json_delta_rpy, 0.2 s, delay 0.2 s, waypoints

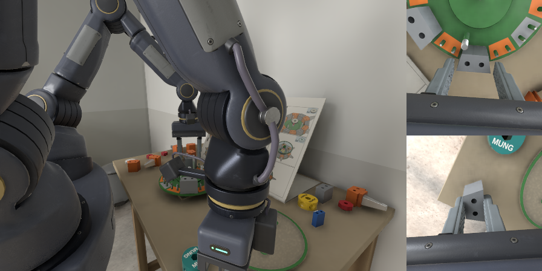R 298 -337 55, 0 0 -100, 79 61 0, 24. L 438 88 72, 0 0 -100, -90 45 0, 53. Base. Camera 175 -487 300, 47 85 -24, 87 -49 -2

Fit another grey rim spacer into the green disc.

{"right": {"position": {"x": 12.7, "y": 84.5, "z": 70.0}, "rotation": {"roll": 0.0, "pitch": -0.1, "yaw": 17.1}, "grip": 0.00}, "left": {"position": {"x": -16.5, "y": 32.1, "z": 30.0}, "rotation": {"roll": 0.0, "pitch": 0.0, "yaw": -4.7}}}
